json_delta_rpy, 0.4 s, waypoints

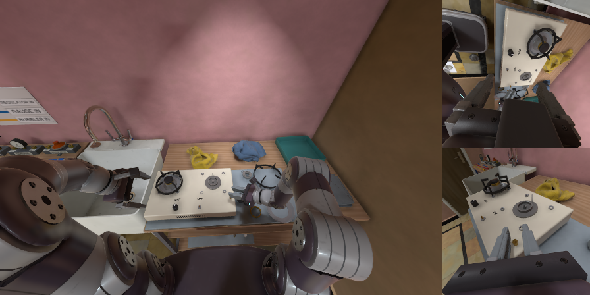R 407 -85 138, 44 78 -43, 87 -50 -2, 27. L 319 266 332, 30 -32 -90, 95 3 30, 94. Base. Camera 23 -5 822, 72 -4 -69, -5 -100 0

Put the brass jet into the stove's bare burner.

{"right": {"position": {"x": 3.3, "y": -3.0, "z": 3.6}, "rotation": {"roll": -21.7, "pitch": 13.3, "yaw": -31.6}}, "left": {"position": {"x": 0.7, "y": 0.3, "z": -0.1}, "rotation": {"roll": -0.1, "pitch": -0.2, "yaw": -0.7}}, "base": {"forward": 0.5, "left": 0.1, "turn_left": 0.0}}
